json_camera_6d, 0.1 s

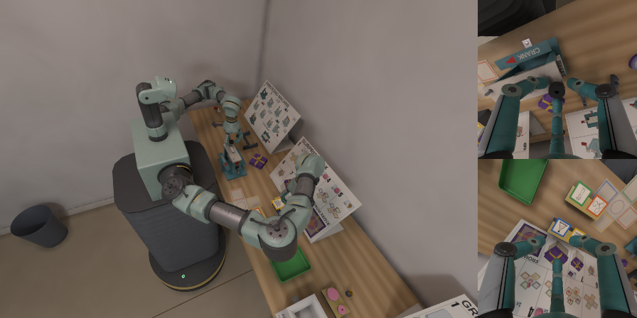R 226 180 907, -4 66 75, -39 -70 60, 44, tips 0 -30 146, 26 15 147, -26 15 147. L -42 -101 1228, -4 66 75, -53 -65 54, 35, tips 0 26 146, 23 -12 146, -22 -13 146. Base. Camera 1008, 4 -66 -75
{"right": {"position": [0.226, 0.180, 0.907], "rotation": [-0.920, 0.266, -0.289, -0.390, -0.699, 0.600], "gripper": 0.044, "thumb": [0.000, -0.030, 0.146], "index": [0.026, 0.015, 0.147], "middle": [-0.026, 0.015, 0.147]}, "left": {"position": [-0.042, -0.101, 1.228], "rotation": [-0.845, 0.381, -0.376, -0.534, -0.648, 0.543], "gripper": 0.035, "thumb": [0.000, 0.026, 0.146], "index": [0.023, -0.012, 0.146], "middle": [-0.022, -0.013, 0.146]}, "base": [0.000, 0.000, 0.000]}

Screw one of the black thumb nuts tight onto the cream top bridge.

{"right": {"position": [0.226, 0.180, 0.907], "rotation": [-0.920, 0.266, -0.289, -0.390, -0.698, 0.600], "gripper": 0.044, "thumb": [0.000, -0.030, 0.146], "index": [0.026, 0.015, 0.147], "middle": [-0.026, 0.015, 0.147]}, "left": {"position": [-0.042, -0.101, 1.228], "rotation": [-0.770, 0.458, -0.444, -0.637, -0.595, 0.490], "gripper": 0.035, "thumb": [0.000, 0.025, 0.147], "index": [0.023, -0.012, 0.146], "middle": [-0.021, -0.013, 0.146]}, "base": [0.000, 0.000, 0.000]}
